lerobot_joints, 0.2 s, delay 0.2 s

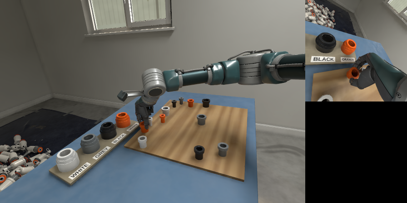R joints 56 66 -59 90 41 -79 78, 574 -460 47, 0 0 -100, 59 -81 0, 33, tips 15 21 125, 24 70 126, 6 70 126, -10 40 66, -22 39 60. Torso joints 635. Base. Camera 376 125 406, 23 -89 -40, -97 -22 -9
{"j1.pos": 55.5, "j2.pos": 66.5, "j3.pos": -59.4, "j4.pos": 89.6, "j5.pos": 40.7, "j6.pos": -79.0, "j7.pos": 77.9, "grip.pos": 35, "thumb_x.pos": 15.0, "thumb_y.pos": 21.4, "thumb_z.pos": 124.9, "index_x.pos": 24.2, "index_y.pos": 69.7, "index_z.pos": 126.0, "middle_x.pos": 6.0, "middle_y.pos": 69.7, "middle_z.pos": 125.6, "ring_x.pos": -9.7, "ring_y.pos": 40.4, "ring_z.pos": 66.1, "little_x.pos": -21.7, "little_y.pos": 39.0, "little_z.pos": 59.8, "t1.pos": 634.7, "forward.pos": 0.0, "left.pos": 0.0, "turn_left.pos": 0.0}

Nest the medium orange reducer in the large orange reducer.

{"j1.pos": 56.4, "j2.pos": 67.0, "j3.pos": -58.8, "j4.pos": 90.4, "j5.pos": 41.4, "j6.pos": -80.4, "j7.pos": 77.2, "grip.pos": 18, "thumb_x.pos": 16.0, "thumb_y.pos": 33.5, "thumb_z.pos": 121.6, "index_x.pos": 22.5, "index_y.pos": 63.5, "index_z.pos": 124.2, "middle_x.pos": 6.0, "middle_y.pos": 64.5, "middle_z.pos": 123.7, "ring_x.pos": -9.7, "ring_y.pos": 40.4, "ring_z.pos": 62.0, "little_x.pos": -20.1, "little_y.pos": 39.0, "little_z.pos": 55.7, "t1.pos": 634.7, "forward.pos": -0.1, "left.pos": 0.0, "turn_left.pos": 0.0}
